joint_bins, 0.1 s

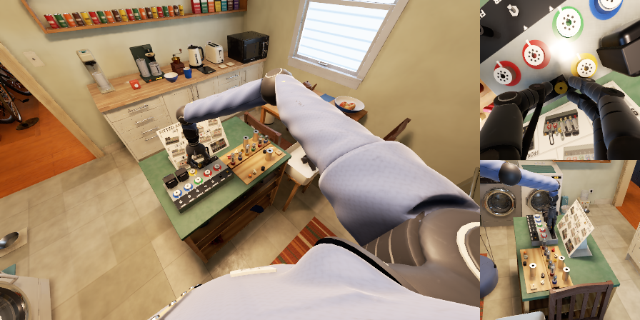R joints 87 12 -112 78 -66 2 78, 837 39 929, 0 1 -100, 19 98 0, 27, tips 0 -25 176, 15 24 178, -15 24 178. Torso joints 902. Base. Head -17 49. Camera 150 -11 1717, 62 -20 -76, -29 -96 1

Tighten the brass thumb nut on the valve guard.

128 128 128 128 128 128 128 45 128 128 128 128 128 128 128 128 128 128 128 128 128 128 128
